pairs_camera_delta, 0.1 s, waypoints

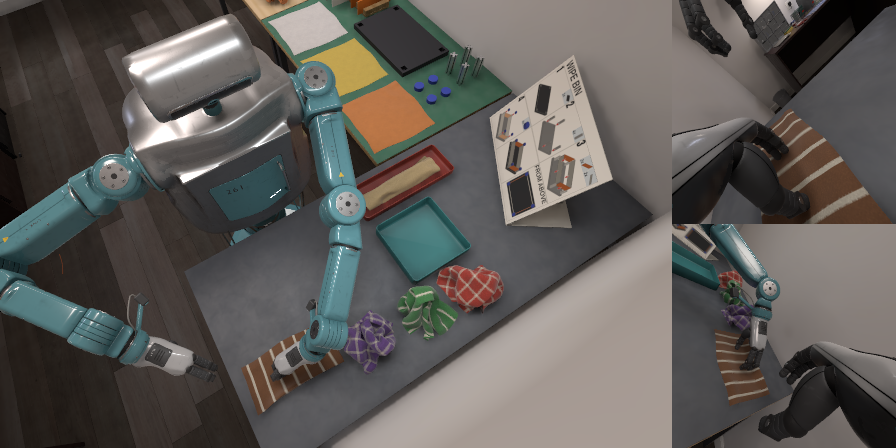R -304 309 810, 21 49 85, 89 26 -37, 59, tips 15 10 124, 21 84 125, 4 84 125. L -109 359 950, 3 45 89, 86 -47 21, 61, tips 15 -8 124, 21 -84 126, 4 -84 125. Base. Camera 1781, -5 -44 -90

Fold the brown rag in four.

R: position x=+1 y=+0 z=+0 rotation rx=+0.0 ry=+0.2 rz=+0.5 grip=-1 thumb thumb_x=+0 thumb_y=+0 thumb_z=+0 index index_x=+0 index_y=+0 index_z=+0 middle middle_x=+0 middle_y=+0 middle_z=+0 | L: position x=+1 y=+1 z=+4 rotation rx=-0.1 ry=-0.5 rz=-0.7 grip=+1 thumb thumb_x=+1 thumb_y=+1 thumb_z=+0 index index_x=+0 index_y=+0 index_z=-1 middle middle_x=+0 middle_y=+0 middle_z=+0 | base forward=+1 left=+0 turn_left=+0.0
